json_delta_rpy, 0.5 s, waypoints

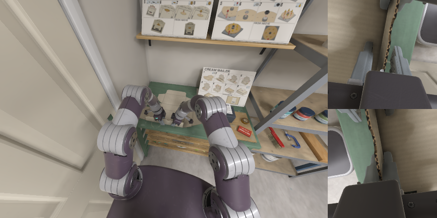R 493 56 27, 4 29 -96, 100 -1 4, 7. L 494 136 31, 2 -30 -95, -100 0 -3, 30. Base. Camera 20 19 733, 64 15 -75, 23 -97 0

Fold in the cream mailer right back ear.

{"right": {"position": {"x": -0.7, "y": -13.9, "z": 0.1}, "rotation": {"roll": 0.0, "pitch": 0.0, "yaw": -0.1}, "grip": 0.00}, "left": {"position": {"x": -1.7, "y": 6.6, "z": 59.8}, "rotation": {"roll": 0.1, "pitch": 0.0, "yaw": 0.0}}, "base": {"forward": -0.1, "left": 0.0, "turn_left": 0.0}}
